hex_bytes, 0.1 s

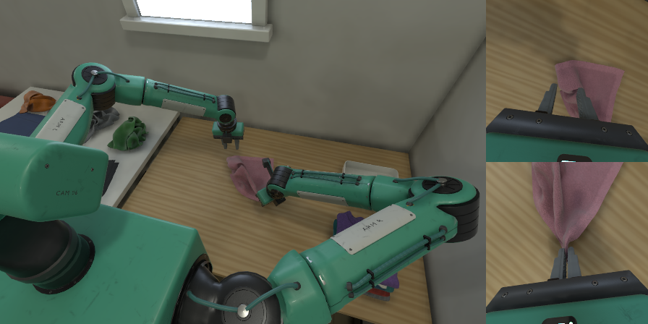R 49 808 491, -16 94 30, 86 -1 52, 4. L -85 741 699, 2 99 13, 99 0 -11, 36. Base. Camera 871, -4 77 64, 100 5 0

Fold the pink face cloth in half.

800800800800800800FFF80D8BA8317F08277FDABA800800800
